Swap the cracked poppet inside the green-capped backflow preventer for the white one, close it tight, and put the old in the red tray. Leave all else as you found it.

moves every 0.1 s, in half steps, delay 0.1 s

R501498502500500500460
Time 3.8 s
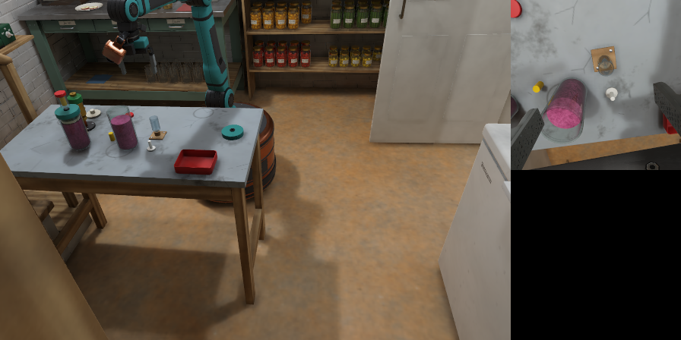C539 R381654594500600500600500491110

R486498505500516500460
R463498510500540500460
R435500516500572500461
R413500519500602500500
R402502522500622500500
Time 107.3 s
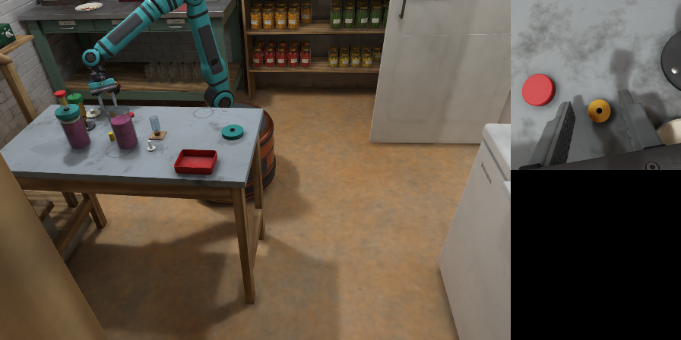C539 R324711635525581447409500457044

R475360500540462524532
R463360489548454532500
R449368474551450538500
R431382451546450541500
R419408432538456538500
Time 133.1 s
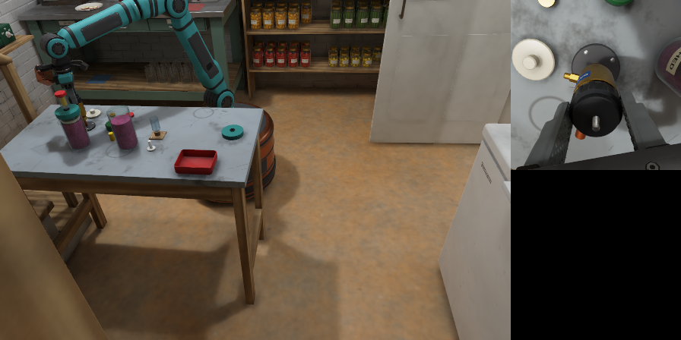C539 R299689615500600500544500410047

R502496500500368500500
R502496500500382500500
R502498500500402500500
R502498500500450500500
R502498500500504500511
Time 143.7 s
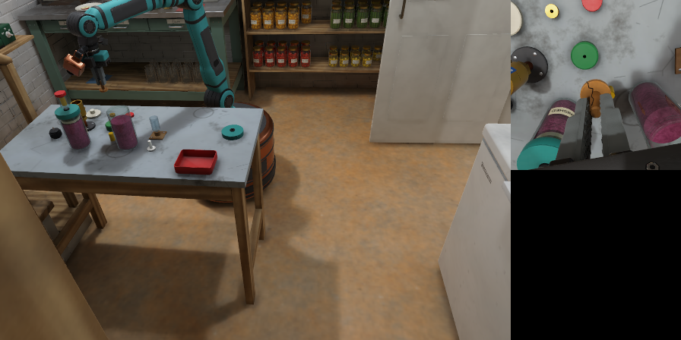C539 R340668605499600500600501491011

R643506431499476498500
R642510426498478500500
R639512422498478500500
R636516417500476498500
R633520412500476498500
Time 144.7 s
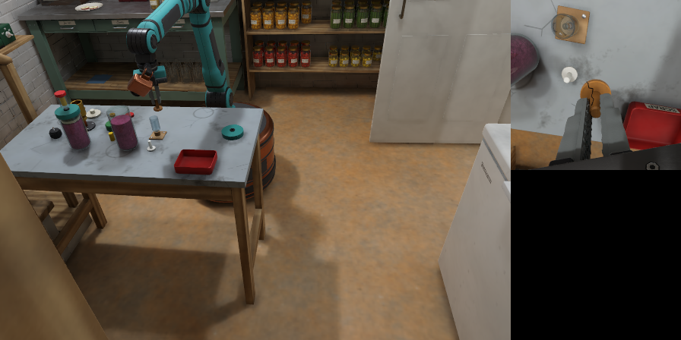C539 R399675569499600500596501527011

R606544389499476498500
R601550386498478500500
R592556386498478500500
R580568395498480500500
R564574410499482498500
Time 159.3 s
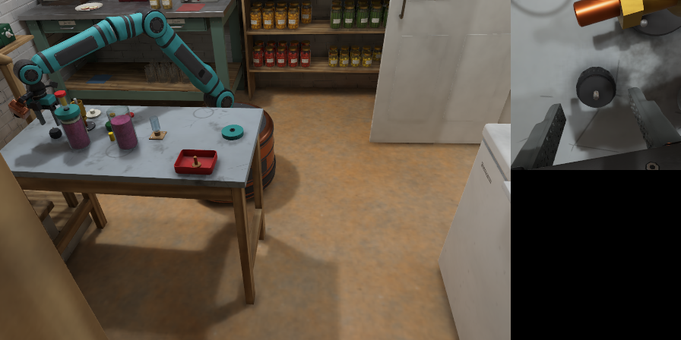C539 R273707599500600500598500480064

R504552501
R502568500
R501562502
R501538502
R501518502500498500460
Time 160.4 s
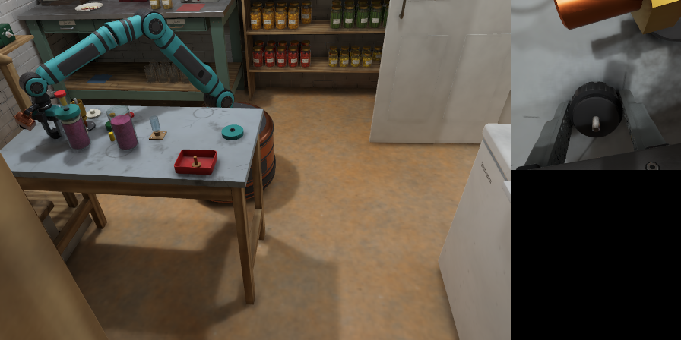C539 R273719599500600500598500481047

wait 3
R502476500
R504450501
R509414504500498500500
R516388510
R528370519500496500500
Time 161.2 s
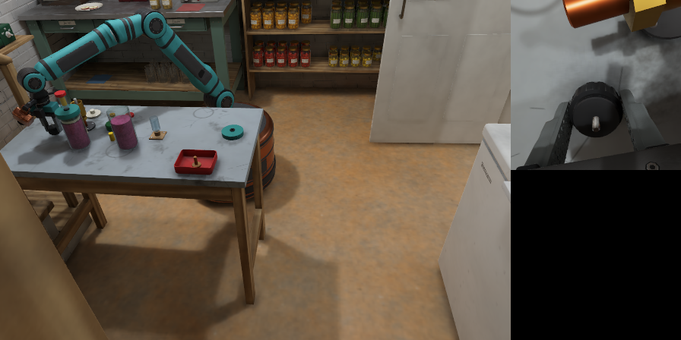C539 R273713599500600500598500481047

R543366526500496500500
R563374537500494500500
R579386547
R592414556500496500500
R595446559500496500500
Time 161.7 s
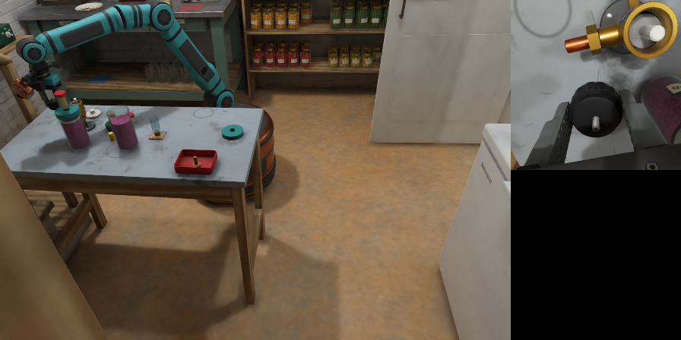C539 R283686605500600500599500484047

R579488549
R558518534
R531538517500498498500
R515542508
R505528503
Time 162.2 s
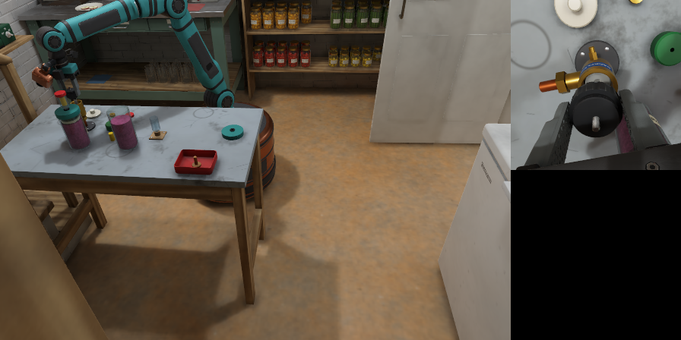C539 R299683615500600500599500486047

hold
hold
hold
R501498502
R501502502
R501504502
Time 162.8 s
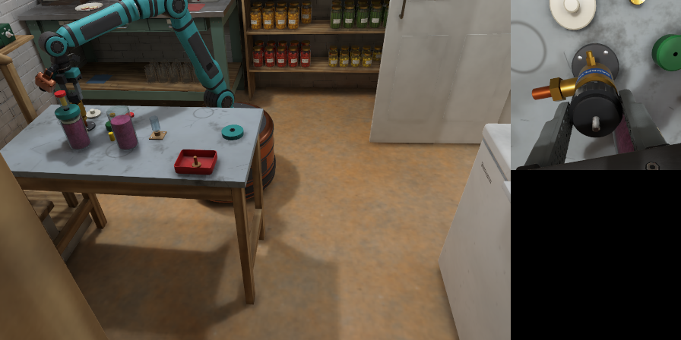C539 R299687615501600500599500487047

R501506502
R501506502
hold
R502500500
hold
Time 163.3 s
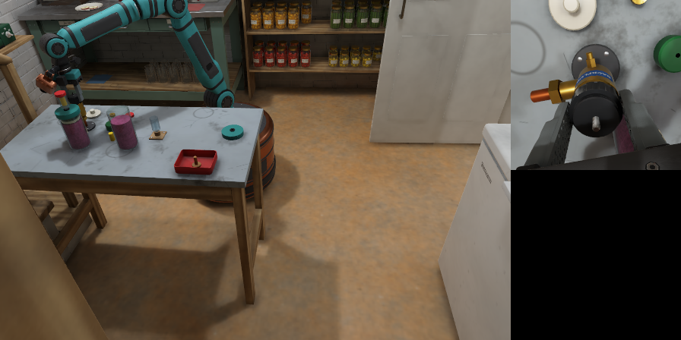C539 R299689615501600500599500487047

hold
R501496502
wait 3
R501498502500524502504
R501500502500550502500
R501500502500584502500
R502500500500608502500
R501500502500624502500
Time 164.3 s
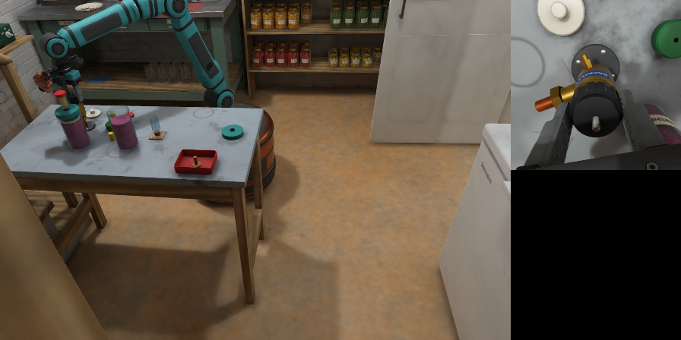C539 R299689615501600500593500462047

R501500502500630500500
R501500502500632500500
R501500502502632500500
R501500502502630500500
R501500502502630500500
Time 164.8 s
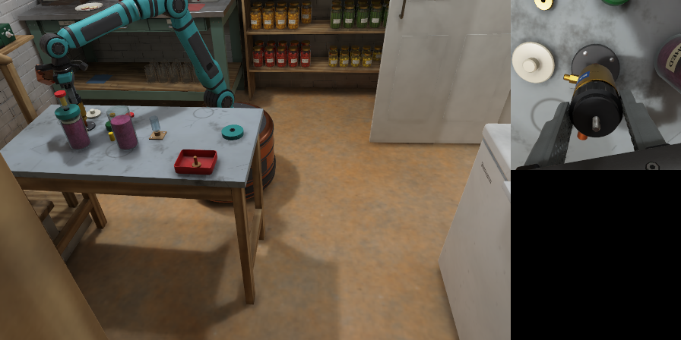C539 R299689615500600500521499402047

R501500502502632500500
R501500502502632500500
R501500502502632500500
R501500502502630500500
R501500502502630499500
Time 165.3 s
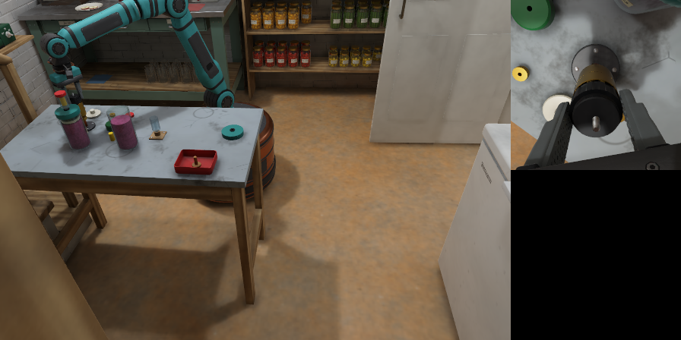C539 R299689615500600499429499430047

R501500502500630498500
R501500502500632498500
R501500502500628498500
R501500502500610498500
R501500502500582498500
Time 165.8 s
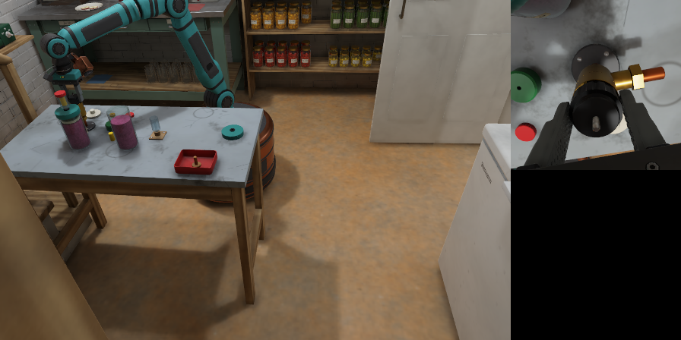C539 R299689615499600500402499522047

R501500502500528498500
R501500502500476498510
R501500502500424500500
R501500502500392500500
R503496503500376500500
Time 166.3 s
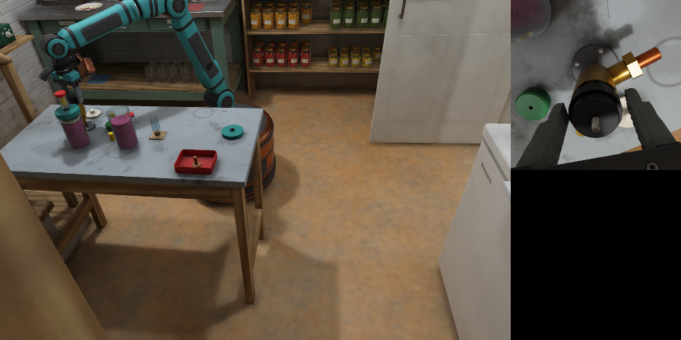C539 R299689615500600500406500535057

R504494501500370500500
R502496500500368500500
R502496500500368500500
R501496502500370500500
R503496503500370500500
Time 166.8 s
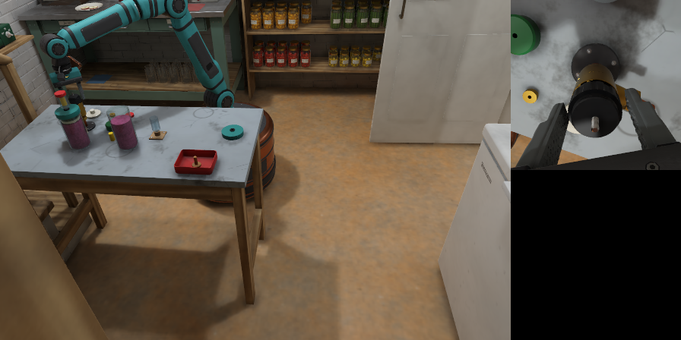C539 R299689615500600500419500441057

R503496503500370500500
R502496500500368500500
R502496500498368500500
R501496502498368500500
R503496503498370500500
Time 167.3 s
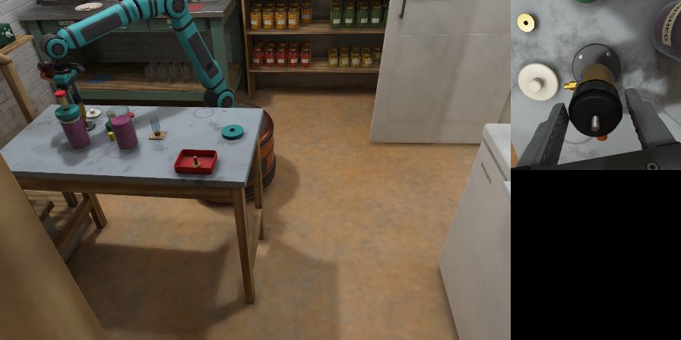C539 R299689615500600500506500400057

R501496502500370502500
R502496500500378502500
R501496502500396500500
R501496502498434500482
R501498502498488500500
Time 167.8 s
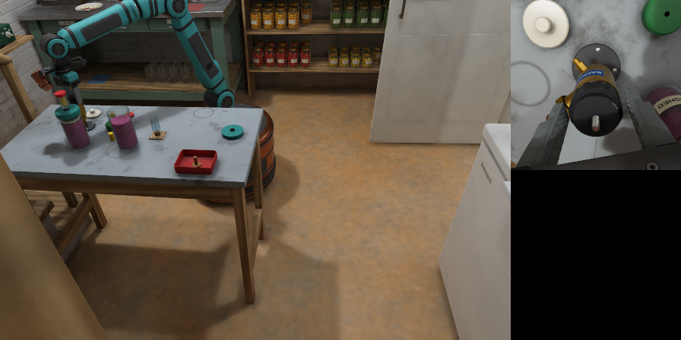C539 R299689615500600501585500447057

R503498503500542500500
R501498502500588500500
R501498502500616500500
R501498502500628500500
R501498502500632500500
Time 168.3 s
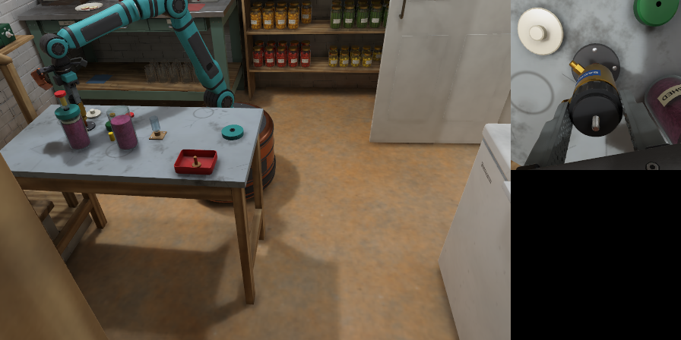C539 R299689615500600500565500424047

R501498502500632500504
R501498502500632500500
R501498502500630500500
R501498502500630500500
R501498502500632500500
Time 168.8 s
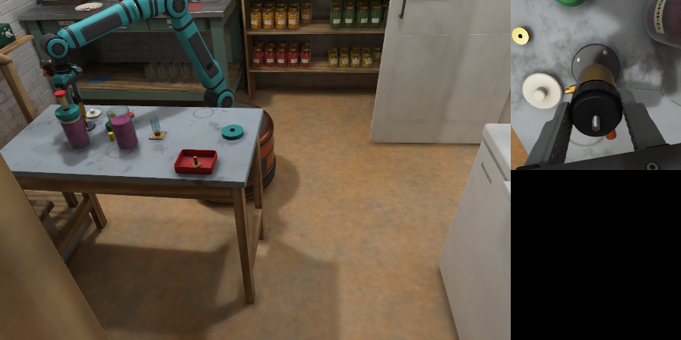C539 R299689615500600500470500405047

R501498502500632500500
R501498502500632500500
R501498502500630500500
R501498502500630500500
R501498502500630500500
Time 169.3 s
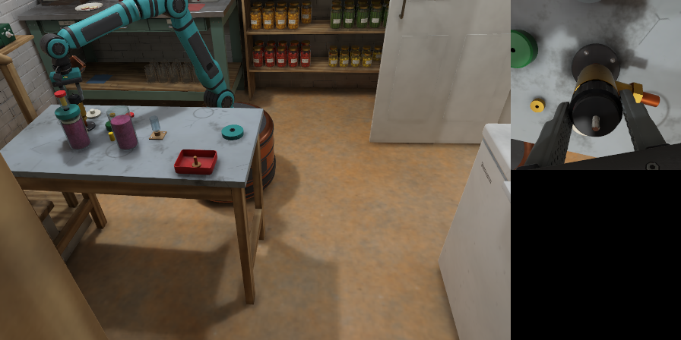C539 R299689615500600500403500475047

R501498502500618500500
R501498502500598500500
R501498502500566500500
hold
hold
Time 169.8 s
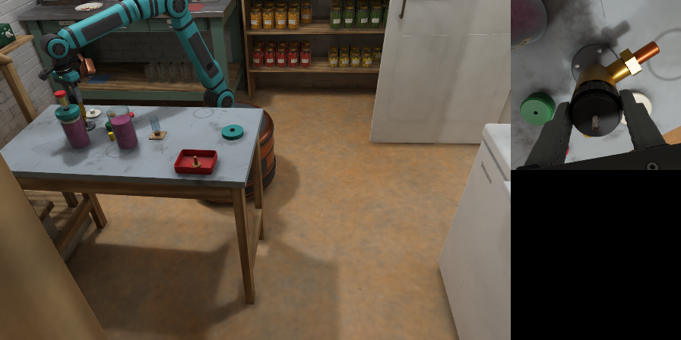C539 R299689615500600500416500554047

hold
hold
R501498502500476500510
R501498502500450500500
R501498502500414500500
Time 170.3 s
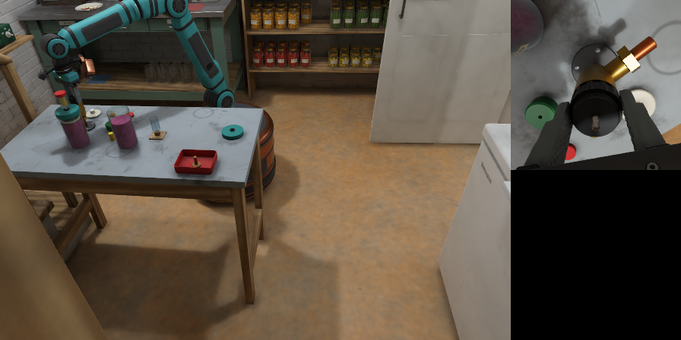C539 R299689615500600500417500556048

R502496500500390500500
R502496500500374500500
R502496500500370500500
R503496503500370500500
R503496503500370502500
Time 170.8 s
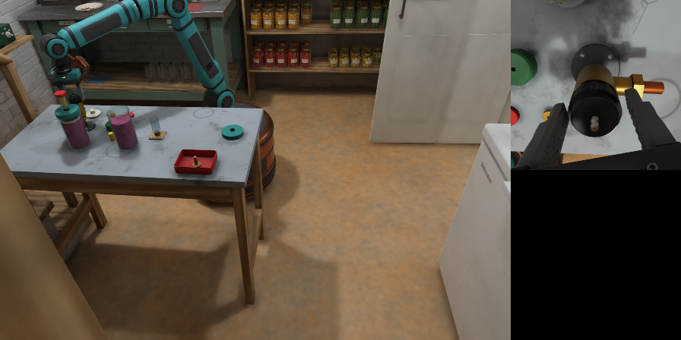C539 R299689615500600500402500478057

R503496503500370502500
R502496500500368502500
R502498500500368500500
R502498500500368500500
R501496502500370500500
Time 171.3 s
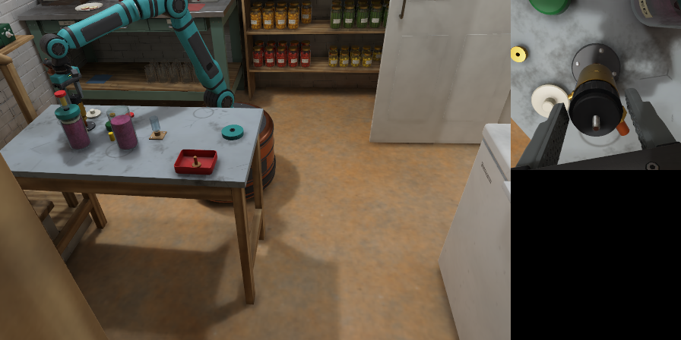C539 R299689615500600500467500406057

R501496502498370500500
R501496502498370500500
R501498502498368500500
R504496501500376502500
R504496501500396502500
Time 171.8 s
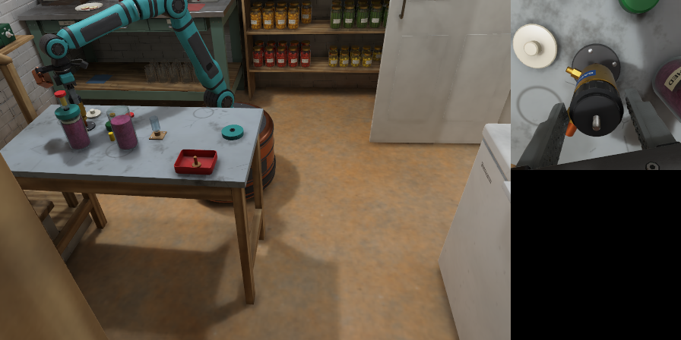C539 R299689615501600500562500422057

R504496501500434500482
R501498502500490500500
R500498502500542500500
R501498502500588500500
R501498502500614500500
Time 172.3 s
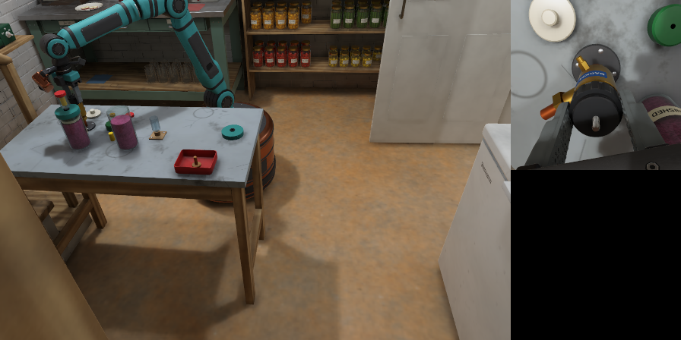C539 R299689615500600501586500449047

R501498502500628500500
R501498502500632500504
R501498502500632500500
R501498502500632500500
R501498502500632500500
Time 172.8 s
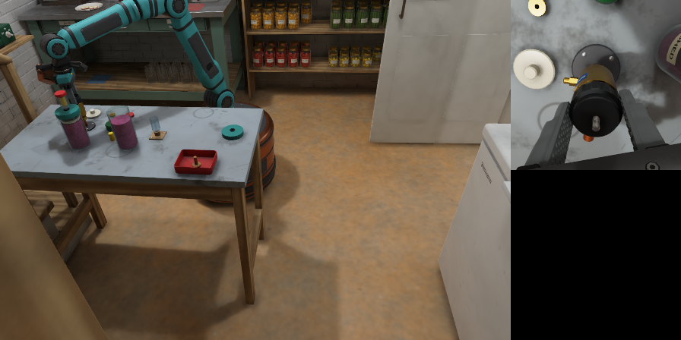C539 R299689615500600500510500401047

R501498502500630500500
R501498502500630500500
R501498502502630500500
R501498502502632500500
R501498502502632500500
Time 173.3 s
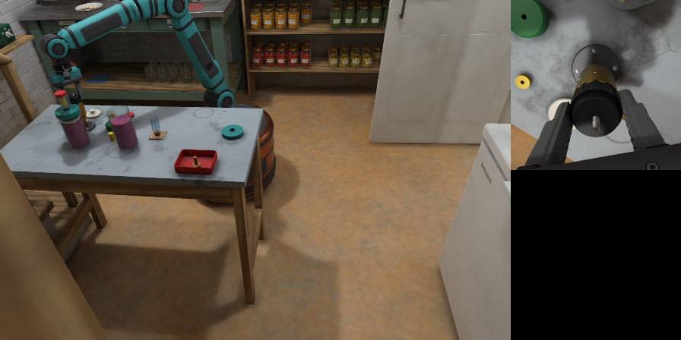C539 R299689615500600500421500438047

R501498502500632500500
R501498502500632500500
R501498502500618500500
R501498502500596500500
R501498502500550500500
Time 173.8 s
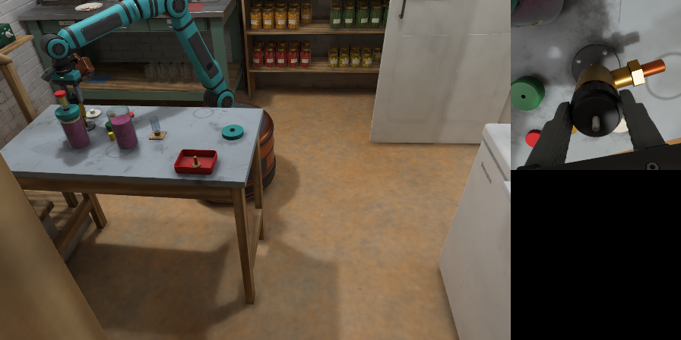C539 R299689615500600500406500533047

R501498502500496500511
R501498502500442500500
R501498502500402500500
R503496503500380500500
R503496503500372500500
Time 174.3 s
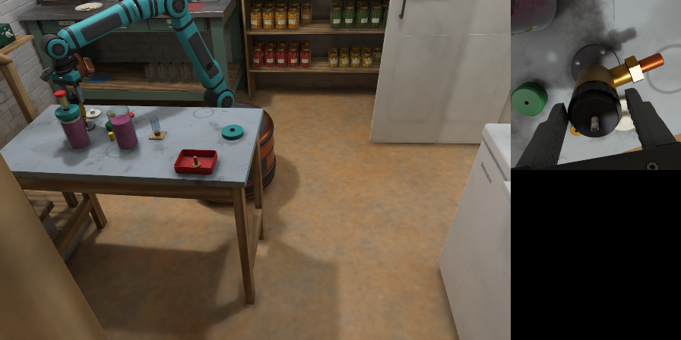C539 R299690615500600500403500525058

R502496500500370502500
R502496500500368502500
R502496500500368502500
R503496503500368500500
R501496502500370500500
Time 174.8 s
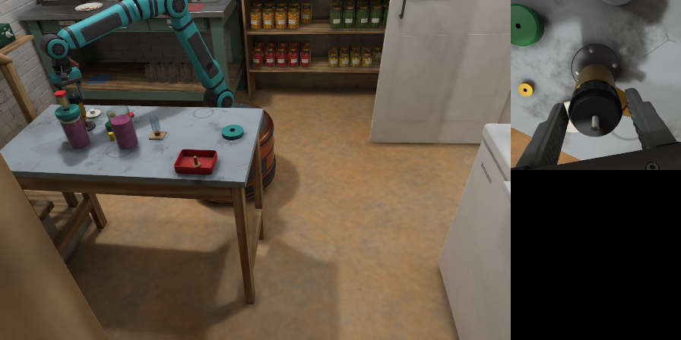C539 R299689615500600500426500432058

R501498502500370500500
R502498500500370500500
R504498501498368500500
R504496501498368500500
R501496502498368501500
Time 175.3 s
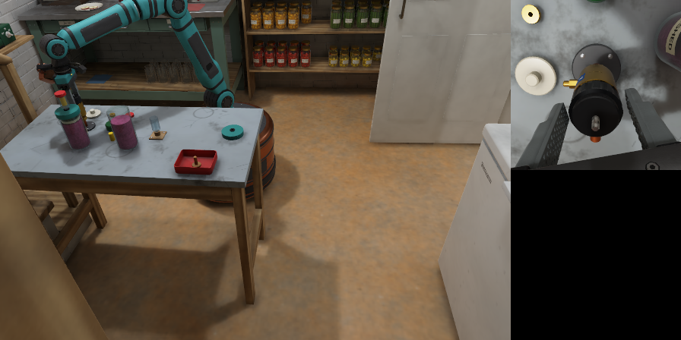C539 R299690615501600500518500402058

R501496502500372502500
R501496502500390500500
R501496502500414500482
R501498502498466500500
R501498502498520500500
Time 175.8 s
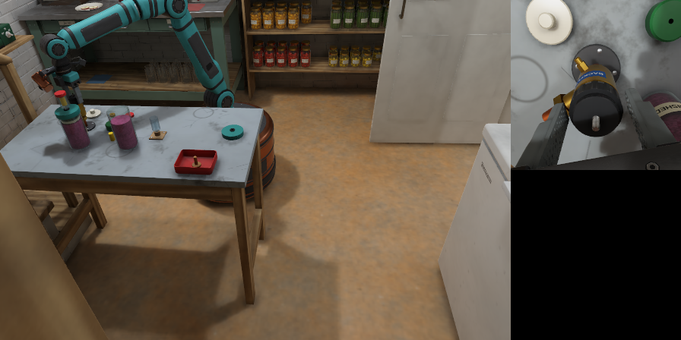C539 R299689615500600501588500453057

R501498502500574500500
R501498502500608500500
R501498502500626500500
R501498502500630500500
R501498502500630500500
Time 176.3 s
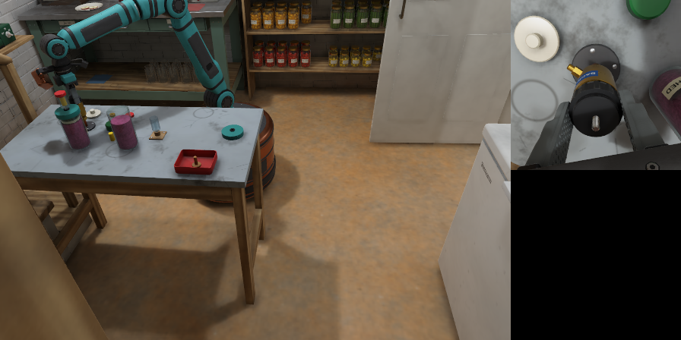C539 R299690615500600500555500417046

R501498502500630500500
R501498502500632500500
R501498502500632500500
R501498502500632500500
R501498502502632500500
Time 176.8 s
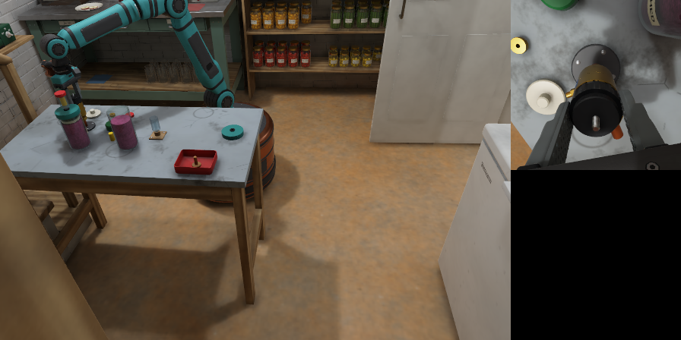C539 R299690615500600500459500409046

R501498502502632500500
R501498502502630500500
R501498502502630500500
R501498502500630500500
R501498502500626500500
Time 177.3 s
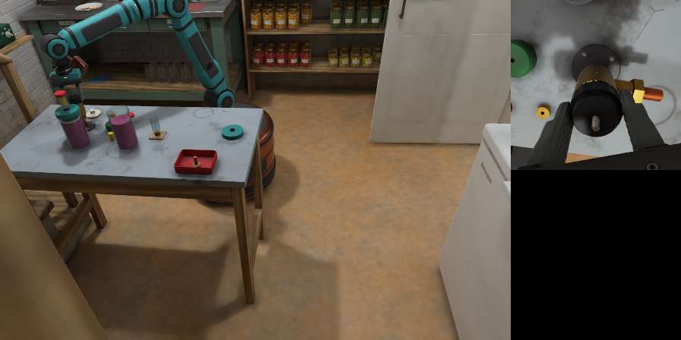C539 R299690615500600500401500486046

R501498502500606500500
R501498502500578500500
R501498502500544500500
hold
hold
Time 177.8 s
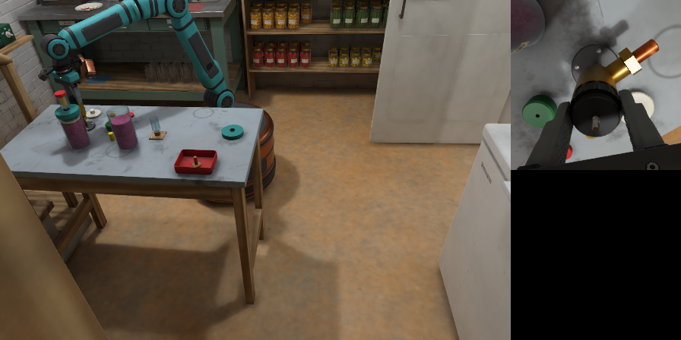C539 R299690615500600500417500556046

hold
R501496502500476500512
R501496502500450500500
R501496502500416500500
R502498500500390500500
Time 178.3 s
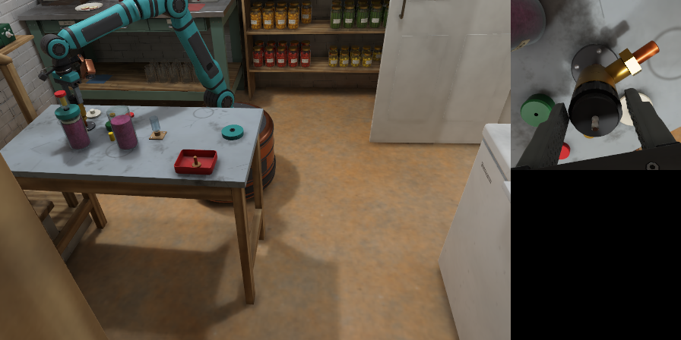C539 R299690615500600499412500548058

R504498501500374500500
R502498500500370500500
R503496503500370500500
R501496502500370502500
R501496502500368502500
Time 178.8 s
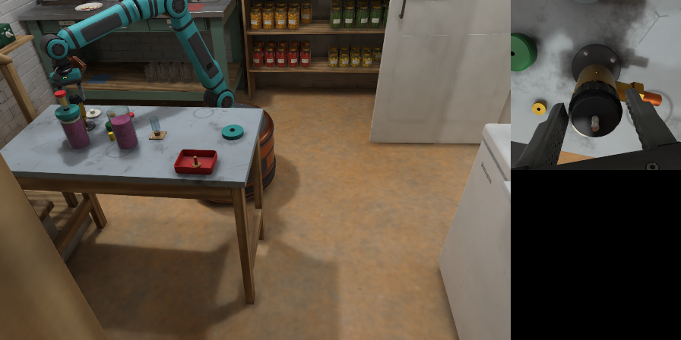C539 R299690615501600500409500459058

R502496500500368502500
R502498500500368500500
R502498500500370500500
R503496503500370500500
R503496503498370501500
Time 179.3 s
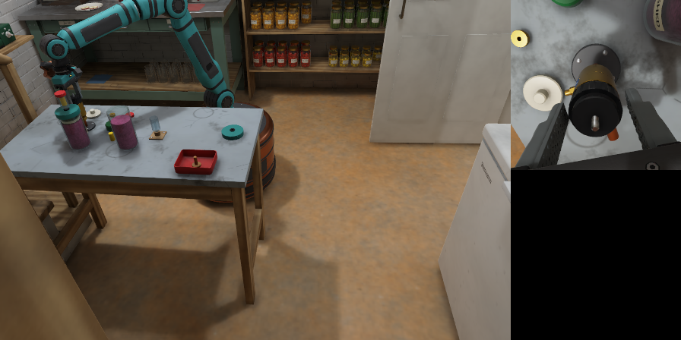C539 R299690615501600500486500401058

R503496503498368500500
R501496502498368500500
R502498500500376500500
R502496500500398502500
R501496502500434502482
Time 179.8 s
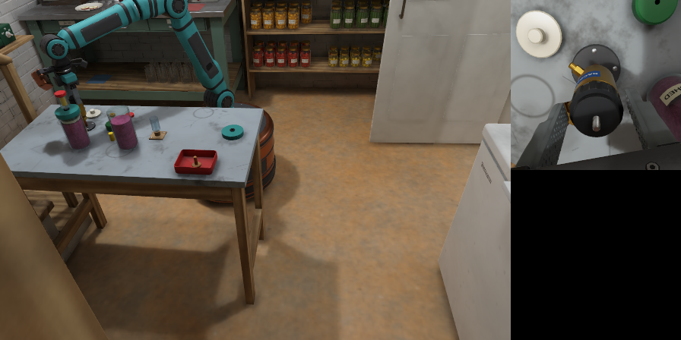C539 R299690615501600500576500435058

R501496502498488500500
R501498502498542500500
R501498502500588500500
R501498502500616500500
R501498502500628500500
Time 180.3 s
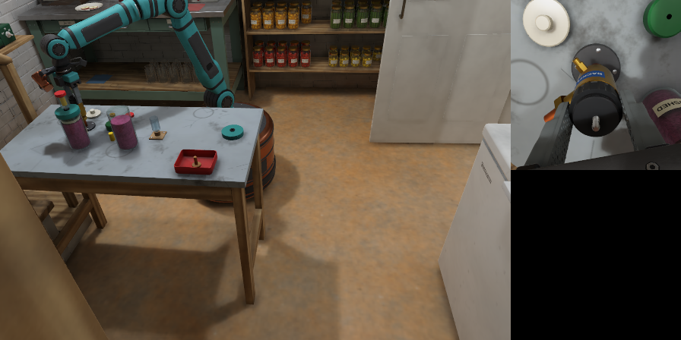C539 R299690615500600500578500438047

R501498502500632500504
R501498502500632500500
R501498502500630500500
R501498502500630500500
R501498502500630500500
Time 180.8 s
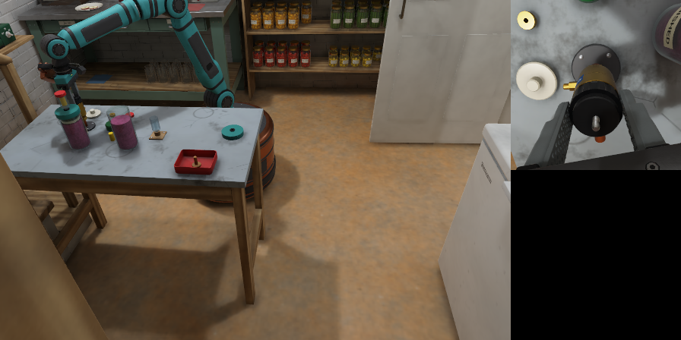C539 R299690615500600500490500401047

R501498502500632500500
R501498502500632500500
R501498502500632500500
R501498502500632500500
R501498502500632500500
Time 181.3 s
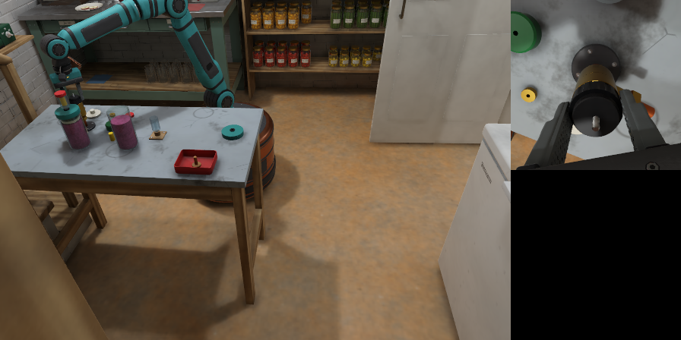C539 R299690615500600500410500456047

R501498502500630500500
R501498502500616500500
R501498502500596500500
R501498502500550500500
R501498502500496500511
